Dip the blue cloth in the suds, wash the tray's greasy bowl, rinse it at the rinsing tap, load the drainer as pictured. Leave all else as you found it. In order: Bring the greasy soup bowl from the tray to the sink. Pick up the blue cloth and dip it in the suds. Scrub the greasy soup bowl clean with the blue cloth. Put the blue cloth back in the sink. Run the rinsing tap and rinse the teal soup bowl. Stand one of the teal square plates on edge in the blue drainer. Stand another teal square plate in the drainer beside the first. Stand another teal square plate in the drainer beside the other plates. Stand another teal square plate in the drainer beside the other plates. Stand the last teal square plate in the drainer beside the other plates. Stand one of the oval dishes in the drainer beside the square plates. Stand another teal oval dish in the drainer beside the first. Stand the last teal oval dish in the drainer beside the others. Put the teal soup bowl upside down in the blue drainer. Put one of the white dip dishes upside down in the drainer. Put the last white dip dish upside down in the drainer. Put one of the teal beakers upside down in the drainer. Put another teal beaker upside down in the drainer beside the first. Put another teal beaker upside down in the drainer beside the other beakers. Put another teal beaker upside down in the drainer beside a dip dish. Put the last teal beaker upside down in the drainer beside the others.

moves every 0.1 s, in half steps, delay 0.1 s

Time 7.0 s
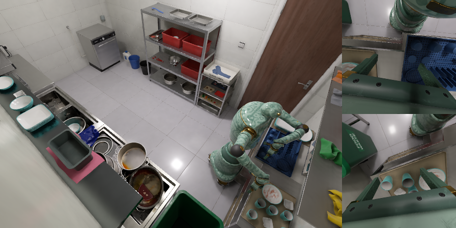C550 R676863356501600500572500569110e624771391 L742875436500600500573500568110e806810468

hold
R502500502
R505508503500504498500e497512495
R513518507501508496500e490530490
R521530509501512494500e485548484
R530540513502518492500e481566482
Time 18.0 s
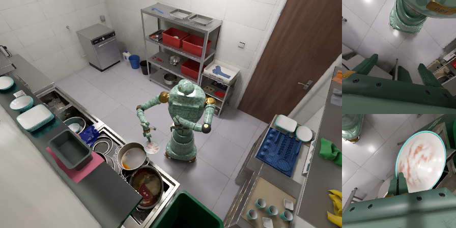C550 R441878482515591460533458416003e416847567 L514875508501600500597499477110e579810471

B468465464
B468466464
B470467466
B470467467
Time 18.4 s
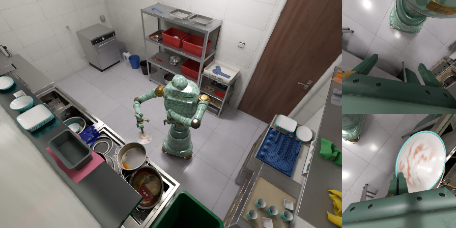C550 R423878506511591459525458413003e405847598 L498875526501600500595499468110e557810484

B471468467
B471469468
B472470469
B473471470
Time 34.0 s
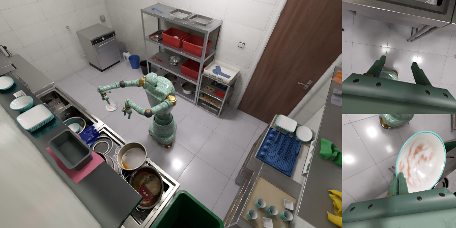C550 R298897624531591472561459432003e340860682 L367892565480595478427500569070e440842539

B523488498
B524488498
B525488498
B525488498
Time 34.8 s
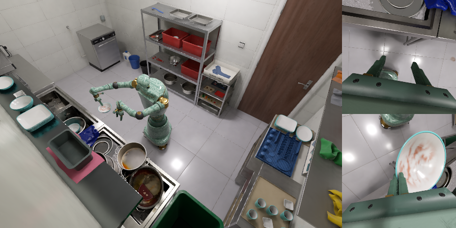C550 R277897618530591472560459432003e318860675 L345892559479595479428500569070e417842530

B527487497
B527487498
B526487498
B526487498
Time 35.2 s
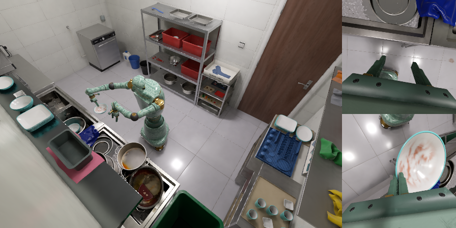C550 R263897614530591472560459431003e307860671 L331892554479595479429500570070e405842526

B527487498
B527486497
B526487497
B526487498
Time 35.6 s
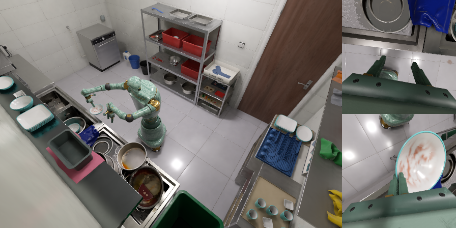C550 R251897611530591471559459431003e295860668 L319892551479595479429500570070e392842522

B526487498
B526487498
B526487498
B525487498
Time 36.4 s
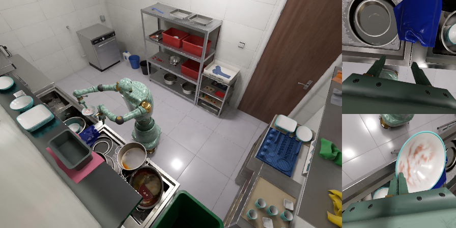C550 R230897606530591471558459430003e273860661 L297892545479595479430500571070e368842514

B522489498
B522489498
B521490498
B521490498
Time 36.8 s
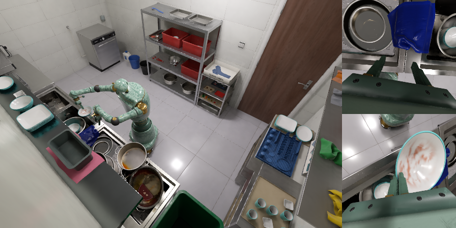C550 R219897603529591471558459429003e263860659 L285892541479595479430500572070e357842511

B520490499
B519490499
B519491498
B518491498
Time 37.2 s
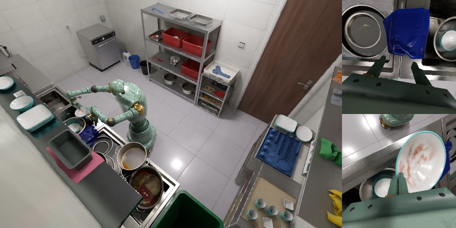C550 R211897601529591471557459429003e255860656 L277892539479595479431500572070e348842508

B517491499
B516492499
B515493498
B514493498
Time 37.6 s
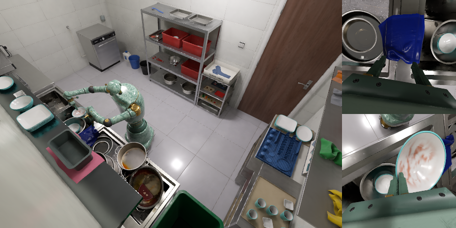C550 R203897599529591471557459429003e248860654 L269892537479596480431500572070e340842506

B513493499
B512494499
B511495499
B511495499
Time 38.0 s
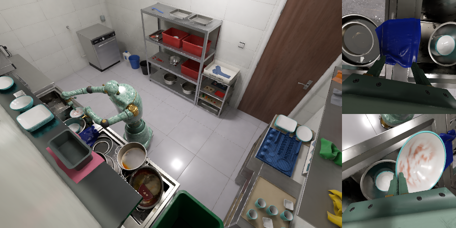C550 R198897598529591471557459429003e242860653 L264892536479595480431500573070e334842504

B509495499
B508496499
B507497500
B506497500
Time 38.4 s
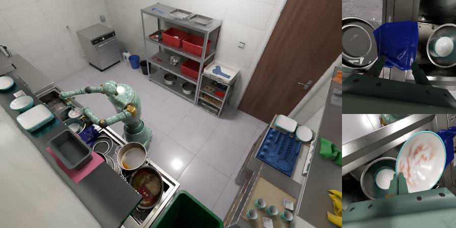C550 R194897597529591470557459429003e239860652 L260892535478595480431500573070e330842503

B505497500
B504498500
hold
hold
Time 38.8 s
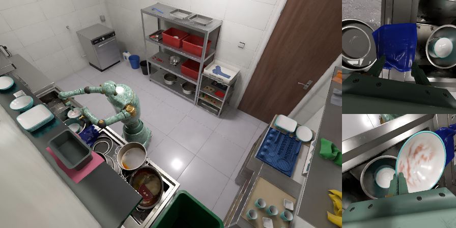C550 R192897597529591471557459429003e237860651 L258892534479596480431500573070e329842502

hold
hold
hold
hold
hold
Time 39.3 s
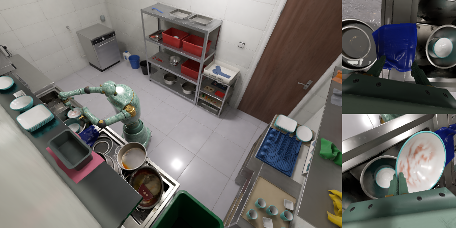C550 R193897597529591471557459429003e237860651 L258892534478595480431500573070e329842502

L497514493
L491536484
L482562470
L476580460
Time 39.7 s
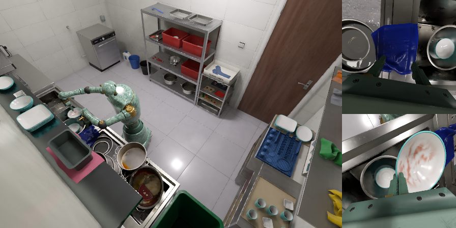C550 R193897597529591470557459429003e237860651 L256899530479596480431500573070e329848503

L476586458
L479582463
L487564477
L494546489
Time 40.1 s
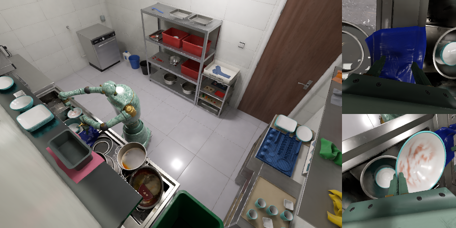C550 R193897597529591471557459429003e237860651 L251917523479596480431500573070e329858505

L499532496
L500524498
L500518500
L502510500
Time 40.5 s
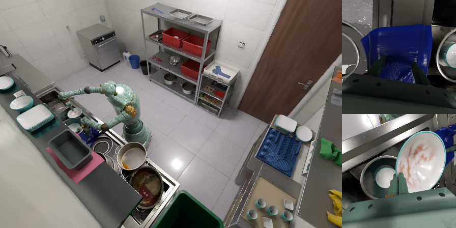C550 R193897597529591471557459429003e237860651 L251922522479596480431500573070e330862506

L502504500
hold
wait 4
L502504500500500500492
hold
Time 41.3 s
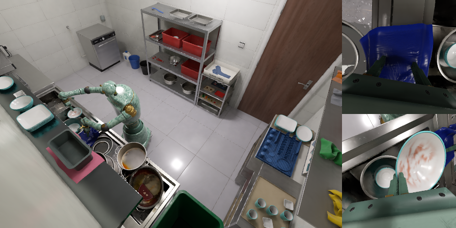C550 R193897597529591470557459429003e237860651 L251923523478595479431500573070e330862506

hold
L500502500502500498492
hold
L500502500500500500492
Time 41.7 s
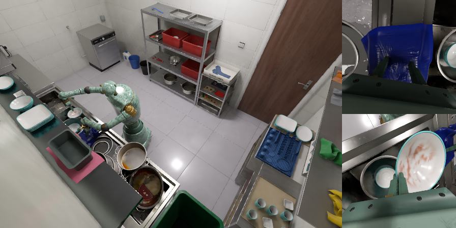C550 R193897597529591470557459429003e237860651 L251923523479596480432500573055e330862506

hold
L502502500500498500492
hold
L502502500500500500492
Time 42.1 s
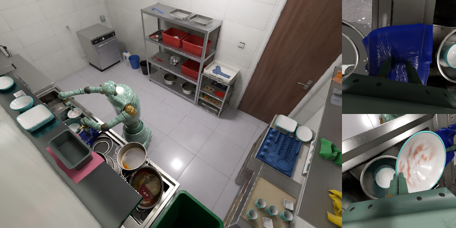C550 R193897597529591470557459429003e237860651 L251923522479596480431500572039e330862506

hold
L500504500500500500492
hold
L502502500500500500492
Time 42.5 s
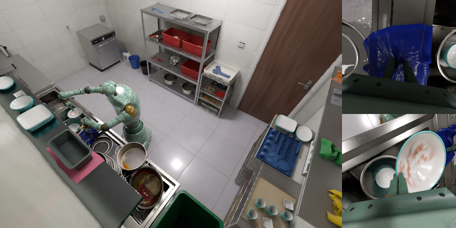C550 R193897597529591470557459429003e237860651 L251923522479596480431500573024e330862506

hold
L502502500500500500493
hold
L500504500500500500496
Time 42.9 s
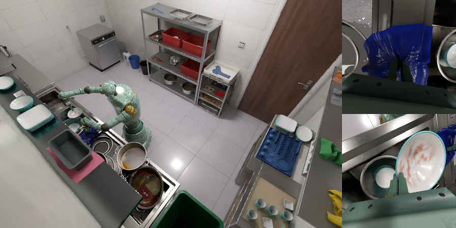C550 R193897597529591470557459429003e237860651 L251923523479596480431500573011e330862506

hold
L502504500500500500497
hold
hold
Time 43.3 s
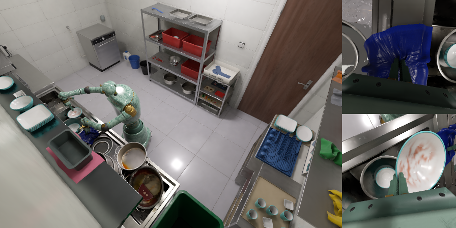C550 R193897597529591470557459429003e237860651 L251923522478595479431500573006e330862506

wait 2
L502484500
L502460500
L500424500
L502398502
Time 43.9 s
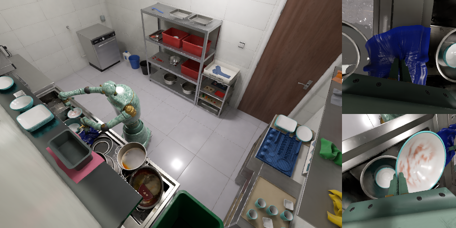C550 R193897597529591471557459429003e237860651 L251914522478595480431500573006e330858504

L502382500
L502378500
L502378502e494422499
L502384502e495424505
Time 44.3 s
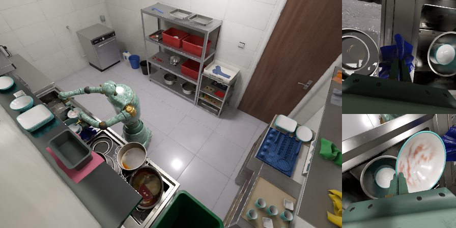C550 R193897597529591471557459429003e237860651 L251890522478595480431500573006e329843502

L502408502e496442507
L502440502e498462508
L500472500
hold
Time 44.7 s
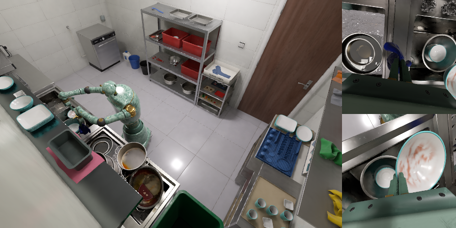C550 R193897597529591470557459429003e237860651 L251876523478595479431500573006e328834504

L502498500
hold
hold
hold
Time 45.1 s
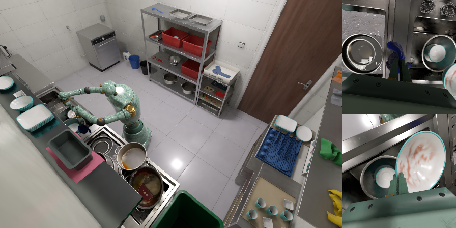C550 R193897597529591471557459429003e237860651 L251876523479595479431500573006e328834504

hold
L502498498
hold
hold
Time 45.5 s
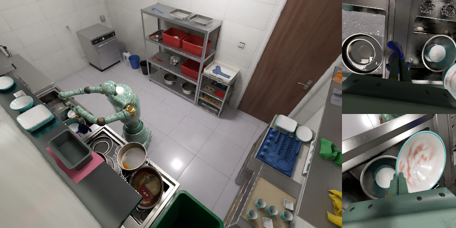C550 R193897597529591470557459429003e237860651 L251876522479595479431500573006e328834504

hold
hold
hold
hold
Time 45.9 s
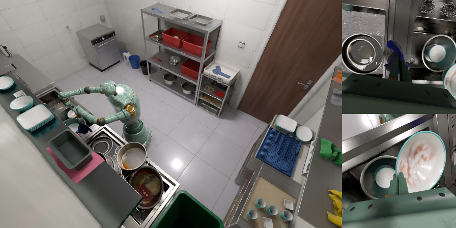C550 R193897597529591470557459429003e237860651 L251876522479595479431500573006e328834504

hold
hold
hold
hold
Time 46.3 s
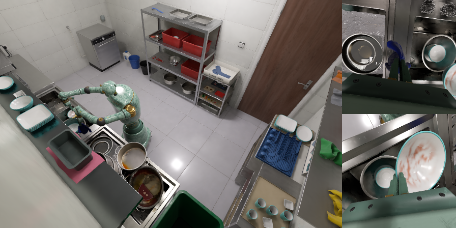C550 R193897597529591471557459429003e237860651 L251876522479595479431500573006e328834504

hold
hold
hold
hold
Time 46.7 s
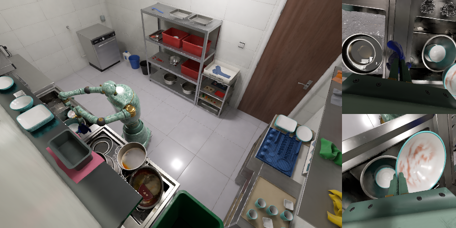C550 R193897597529591471557459429003e237860651 L251876522479595479431500573006e328834504

hold
hold
hold
hold
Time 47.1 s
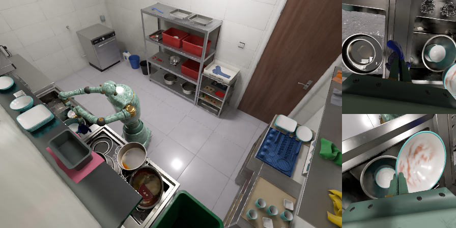C550 R193897597529591471557459429003e237860651 L251876522479595479431500573006e328834504

hold
hold
hold
hold
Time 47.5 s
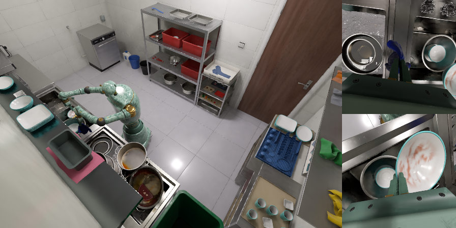C550 R193897597529591471557459429003e237860651 L251876522479595479431500573006e328834504

hold
hold
hold
L515500489
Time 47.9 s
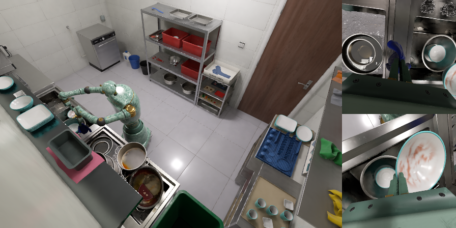C550 R193897597529591471557459429003e237860651 L251876522479595479431500573006e328834504

L530500474
L551502452
L567504437
L580506425
